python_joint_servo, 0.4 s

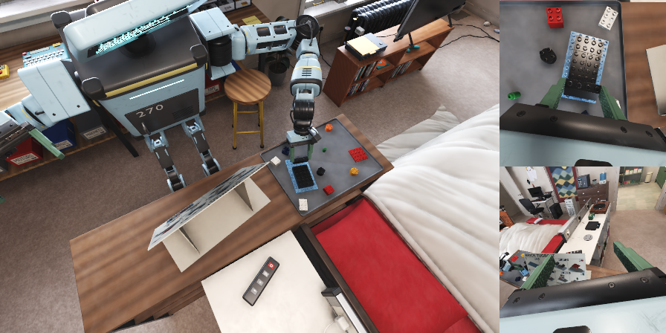R joints 57 79 20 141 -91 73 33, 387 -299 490, 86 39 -34, 42 -91 2, 110. L joints 108 85 -108 119 -112 48 25, 443 408 75, 40 -12 -91, -29 -96 1, 62. Torso joints 444. Base. Camera 775 -24 896, -42 24 -87, 48 88 1
right.servo_j([0.996, 1.370, 0.344, 2.458, -1.581, 1.267, 0.574])
right.gripper.move(0.110)
left.servo_j([1.889, 1.481, -1.878, 2.080, -1.948, 0.846, 0.433])
left.gripper.move(0.062)
torso.move(0.444)
base.move(0.000, 0.000, 0.000)

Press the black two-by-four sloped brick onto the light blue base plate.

left.servo_j([1.872, 1.475, -1.885, 2.071, -1.962, 0.827, 0.441])
left.gripper.move(0.052)
